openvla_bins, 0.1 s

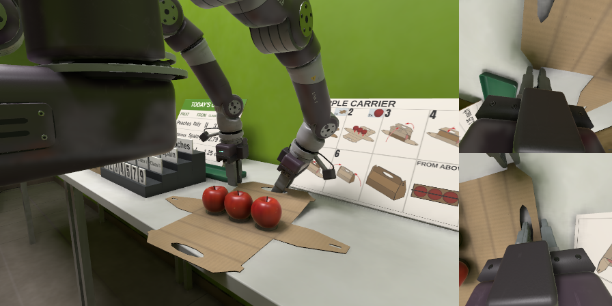R 139 99 792, -34 78 53, 59 -27 76, 25. L 15 80 848, 8 94 33, -58 32 -75, 13. Base. Camera 277, -1 -98 -20

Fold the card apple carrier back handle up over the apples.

128 128 128 128 128 128 60 128 128 128 128 128 126 31 128 128 128
